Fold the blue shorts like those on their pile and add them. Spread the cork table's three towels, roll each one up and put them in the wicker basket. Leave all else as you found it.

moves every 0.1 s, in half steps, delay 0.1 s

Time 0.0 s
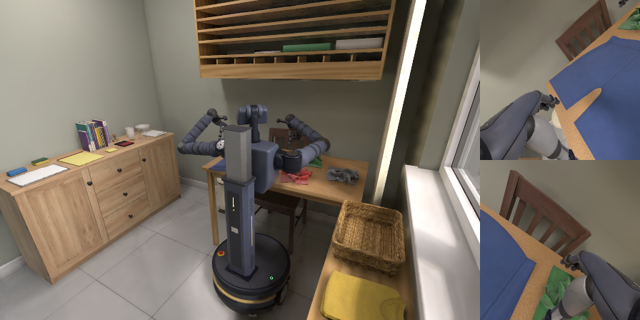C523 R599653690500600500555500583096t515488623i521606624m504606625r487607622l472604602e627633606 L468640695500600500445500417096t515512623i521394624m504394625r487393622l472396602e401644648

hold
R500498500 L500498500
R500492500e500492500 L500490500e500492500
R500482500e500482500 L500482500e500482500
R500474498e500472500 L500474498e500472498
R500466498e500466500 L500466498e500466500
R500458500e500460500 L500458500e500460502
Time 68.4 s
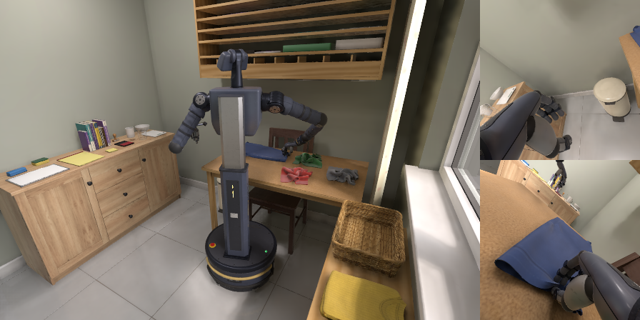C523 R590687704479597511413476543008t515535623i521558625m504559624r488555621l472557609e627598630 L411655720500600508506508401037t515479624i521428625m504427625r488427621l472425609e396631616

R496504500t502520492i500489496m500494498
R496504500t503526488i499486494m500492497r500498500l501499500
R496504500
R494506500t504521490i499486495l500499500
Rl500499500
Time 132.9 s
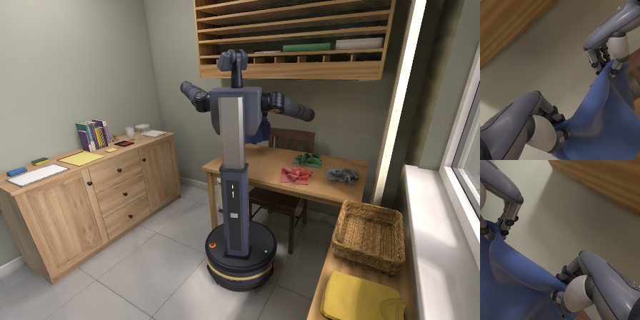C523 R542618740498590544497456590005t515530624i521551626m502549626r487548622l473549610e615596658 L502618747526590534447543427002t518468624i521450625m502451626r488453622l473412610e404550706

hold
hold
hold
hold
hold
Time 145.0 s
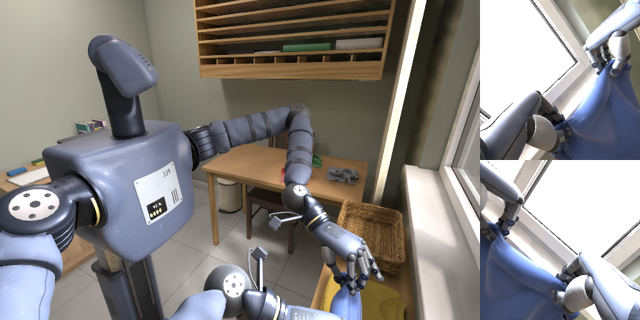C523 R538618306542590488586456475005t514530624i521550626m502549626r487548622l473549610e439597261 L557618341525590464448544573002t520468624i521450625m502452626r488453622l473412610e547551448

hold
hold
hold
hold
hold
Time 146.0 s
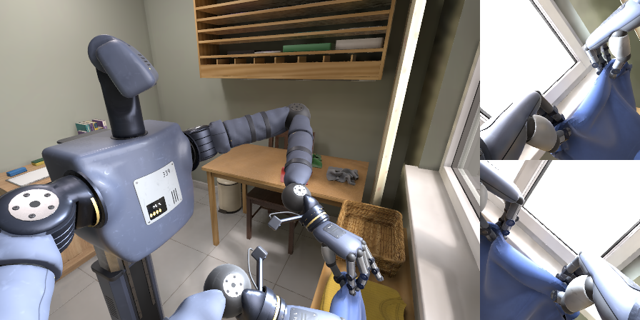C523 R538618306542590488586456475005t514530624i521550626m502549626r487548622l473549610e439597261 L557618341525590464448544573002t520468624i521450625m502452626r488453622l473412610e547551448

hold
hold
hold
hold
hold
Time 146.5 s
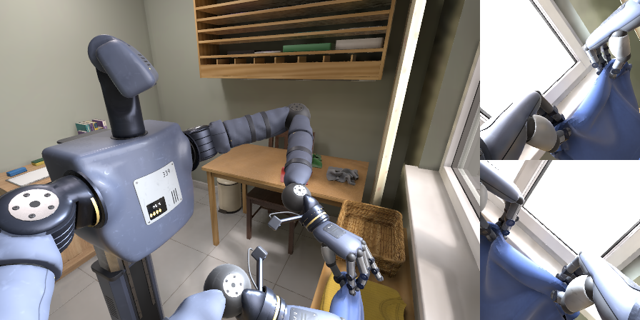C523 R538618306542590488586456475005t514530624i521550626m502549626r487548622l473549610e439597261 L557618341525590464448544573002t520468624i521450625m502452626r488453622l473412610e547551448

hold
hold
hold
hold
hold
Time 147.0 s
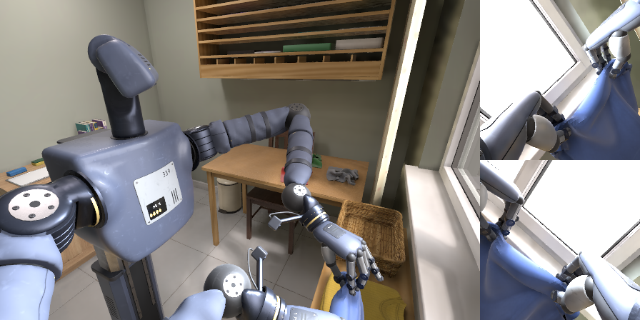C523 R538618306542590488586456475005t514530624i521550626m502549626r487548622l473549610e439597261 L557618341525590464448544573002t520468624i521450625m502452626r488453622l473412610e547551448

hold
hold
hold
hold
hold
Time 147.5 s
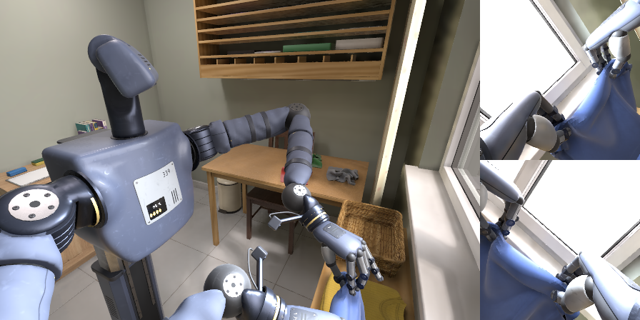C523 R538618306542590488586456475005t514530624i521550626m502549626r487548622l473549610e439597261 L557618341525590464448544573002t520468624i521450625m502452626r488453622l473412610e547551448

hold
hold
hold
hold
hold
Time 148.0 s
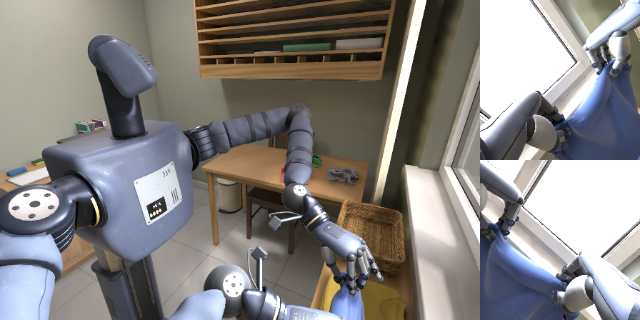C523 R538618306542590488586456475005t514530624i521550626m502549626r487548622l473549610e439597261 L557618341525590464448544573002t520468624i521450625m502452626r488453622l473412610e547551448

hold
hold
hold
R518506491500500498500 L520506493498500498500
R537512484500500496500 L539512486
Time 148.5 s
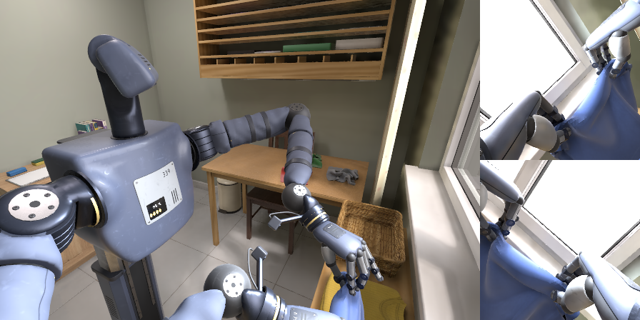C523 R538618306542590488586456475005t514530624i521550626m502549626r487548622l473549610e439597261 L557618341525590464448544573002t520468624i521450625m502452626r488453622l473412610e547551448

R547514482498498494500 L549516483496500498500
R549514480498498494500 L551516483496498496500e505520488
R547514480498500494500 L549514483496498496500e505518484
R543512480498500494500 L547512482496498494500e505520484
R543514482500498494500 L549514481496498494500e505526484
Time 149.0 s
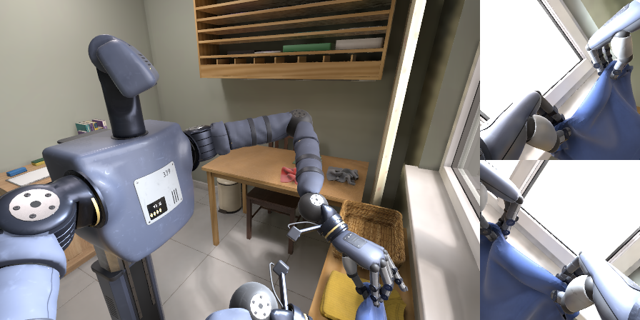C523 R550622301546588487585452476005t514530624i521550626m502549626r487548622l473549610e443599263 L570622336527588461448548571002t520468624i521450625m502452626r488453622l473412610e548556445

R545514480500498494500 L549516483496500496500e503526488
R547514480498500494500e519504511 L549514483496500496500e503526484
R543512482498500494500e519502513 L547514484496498496500e503524484
R525506489e510500507 L530506490
hold
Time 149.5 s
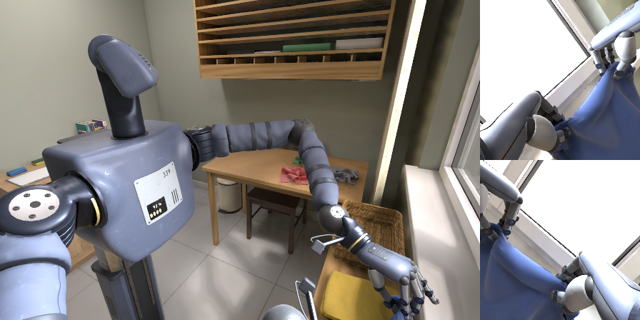C523 R563625296550586486583448477005t514530624i521550626m502549626r487548622l473549610e448600266 L583625331531585458449552569002t519468624i521450625m502452626r488453622l473412610e549562441

R498496498500500498500 L500498502
hold
hold
hold
hold
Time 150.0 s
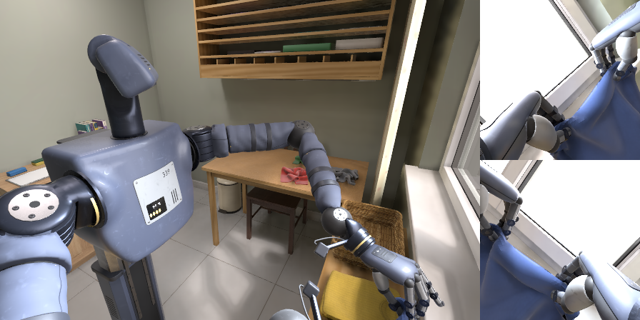C523 R564626295551585486582447478005t514530624i521550626m502549626r487548622l473549610e449601267 L584626331531585457449553568002t519468624i521450625m502452626r488453622l473412610e549563440

hold
hold
hold
hold
hold
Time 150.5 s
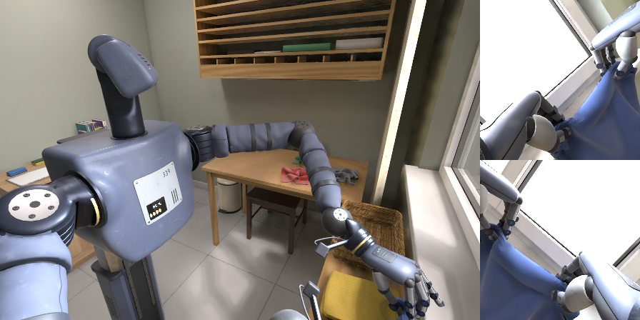C523 R564626295551585486582447478005t514530624i521550626m502549626r487548622l473549610e449601267 L584626331531585457449553568002t519468624i521450625m502452626r488453622l473412610e549563440

hold
hold
hold
hold
hold
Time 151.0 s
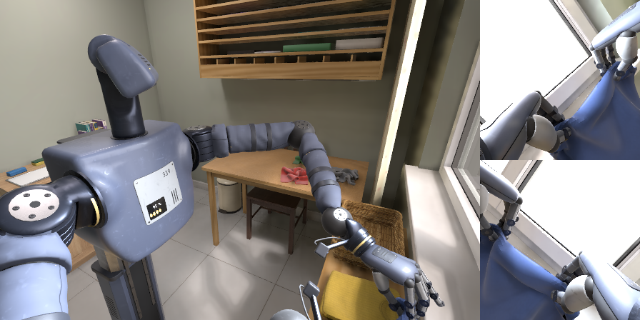C523 R564626295551585486582447478005t514530624i521550626m502549626r487548622l473549610e449601267 L584626331531585457449553568002t519468624i521450625m502452626r488453622l473412610e549563440

hold
hold
hold
hold
hold
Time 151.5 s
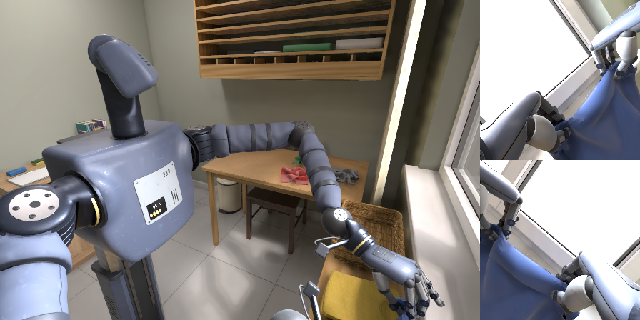C523 R564626295551585486582447478005t514530624i521550626m502549626r487548622l473549610e449601267 L584626331531585457449553568002t519468624i521450625m502452626r488453622l473412610e549563440

hold
hold
hold
hold
hold
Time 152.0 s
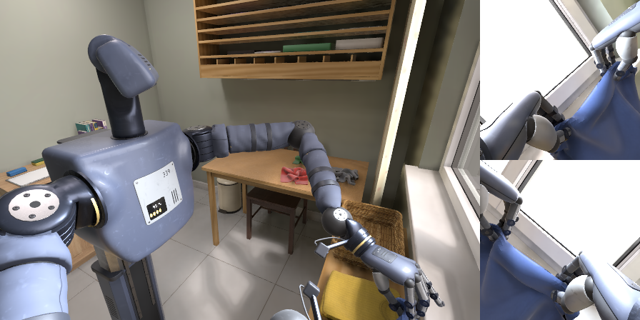C523 R564626295551585486582447478005t514530624i521550626m502549626r487548622l473549610e449601267 L584626331531585457449553568002t519468624i521450625m502452626r488453622l473412610e549563440

hold
hold
hold
hold
hold
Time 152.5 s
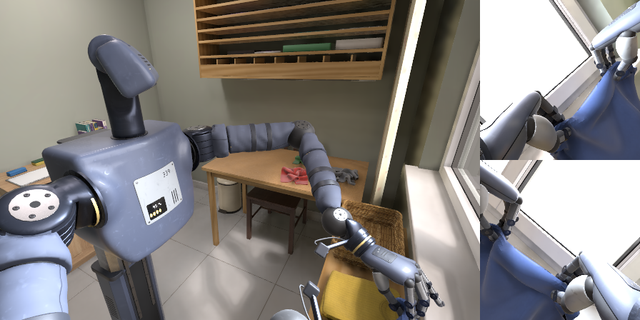C523 R564626295551585486582447478005t514530624i521550626m502549626r487548622l473549610e449601267 L584626331531585457449553568002t519468624i521450625m502452626r488453622l473412610e549563440

hold
hold
hold
hold
hold
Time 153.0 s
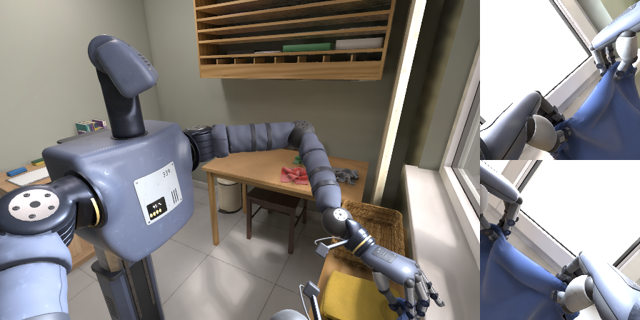C523 R564626295551585486582447478005t514530624i521550626m502549626r487548622l473549610e449601267 L584626331531585457449553568002t519468624i521450625m502452626r488453622l473412610e549563440

hold
hold
hold
hold
hold
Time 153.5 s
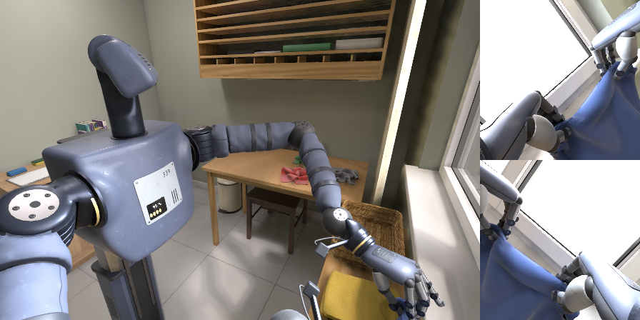C523 R564626295551585486582447478005t514530624i521550626m502549626r487548622l473549610e449601267 L584626331531585457449553568002t519468624i521450625m502452626r488453622l473412610e549563440

hold
hold
R510504494 L512504495
R521510487 L523510489
R527512483 L527514485
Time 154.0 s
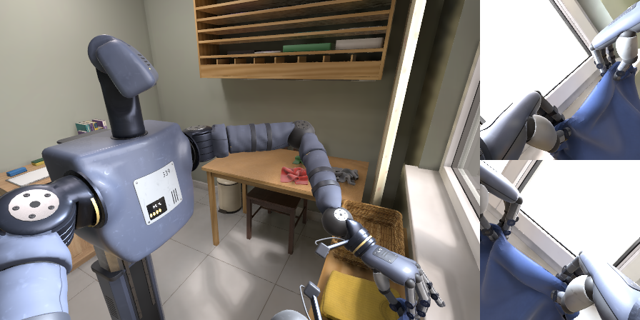C523 R565626295551585486582447478005t514530624i521550626m502549626r487548622l473549610e449601267 L585626330531585457449553568002t519468624i521450625m502452626r488453622l473412610e549564440

R525514483 L525516487
R513520489 L516520493
R502524498 L504524498
R494528502 L496528502
R492528502 L494528506
